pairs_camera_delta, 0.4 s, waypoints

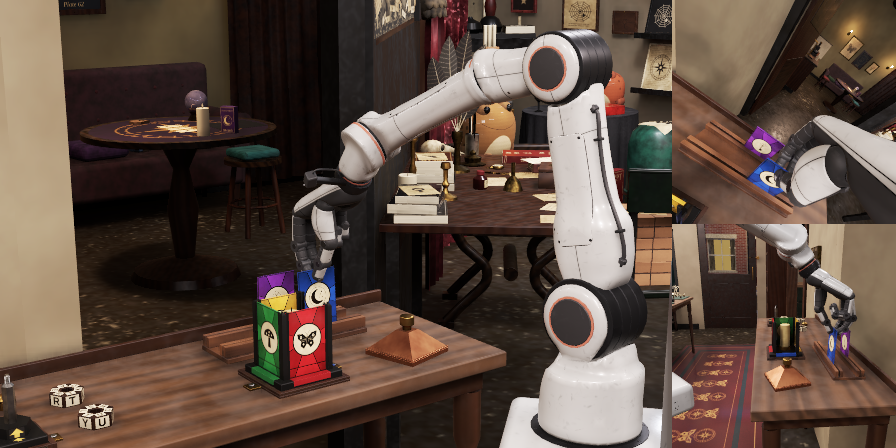R -33 89 1998, 0 97 23, -56 -19 81, 0, tips 24 64 172, 31 82 176, 6 82 174, -14 57 94, -30 56 85. Camera 664, -1 -97 -22

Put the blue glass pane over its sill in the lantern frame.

position x=-1 y=-83 z=-21 rotation rx=+1.8 ry=+17.0 rz=+3.7 thumb thumb_x=+3 thumb_y=+24 thumb_z=-13 index index_x=-1 index_y=-11 index_z=-4 middle middle_x=+1 middle_y=-11 middle_z=-6 little little_x=-1 little_y=+0 little_z=+0
